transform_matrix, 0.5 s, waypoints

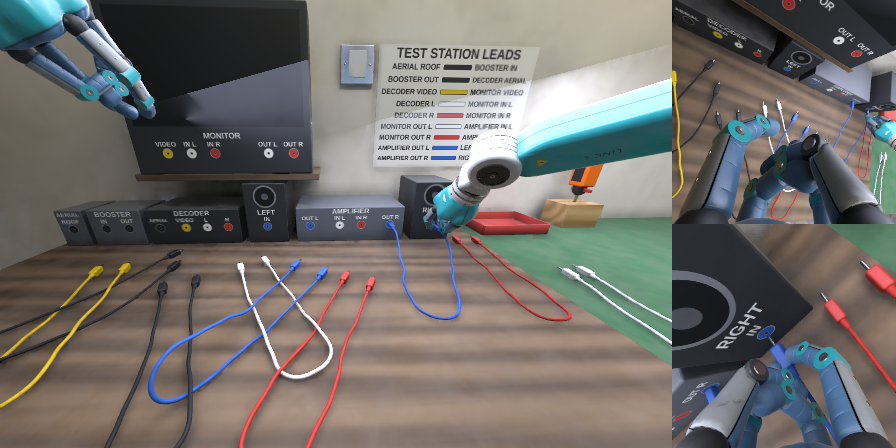R 668 -241 870, 64 2 -77, -77 -3 -64, 0, tips 0 16 98, 11 0 123, 0 -16 74, -9 0 122. L 472 245 1099, 62 -22 -75, 70 -26 66, 0, tips 0 -16 97, 15 0 123, 0 16 73, -15 0 123. Base. Head 0 20. Camera 170 0 1060, 94 0 -35, 0 -100 0
right matrix: 0.030 -0.766 0.642 0.668 -1.000 -0.026 0.016 -0.241 0.005 -0.642 -0.767 0.870; gripper: 0.000; thumb: 0.000 0.016 0.098; index: 0.011 0.000 0.123; middle: 0.000 -0.016 0.074; ring: -0.009 0.000 0.122
left matrix: 0.344 0.705 0.621 0.472 0.939 -0.261 -0.224 0.245 0.004 0.660 -0.751 1.099; gripper: 0.000; thumb: 0.000 -0.016 0.097; index: 0.015 0.000 0.123; middle: 0.000 0.016 0.073; ring: -0.015 0.000 0.123
base: 0.000 0.000 0.000
head: 0.002 0.352

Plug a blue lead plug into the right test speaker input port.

right matrix: 0.030 -0.766 0.642 0.680 -1.000 -0.026 0.015 -0.241 0.005 -0.642 -0.766 0.871; thumb: 0.000 0.024 0.085; index: -0.007 0.000 0.112; middle: 0.000 -0.017 0.080; ring: 0.008 0.000 0.111
left thumb: 0.000 -0.023 0.085; middle: 0.000 0.017 0.079
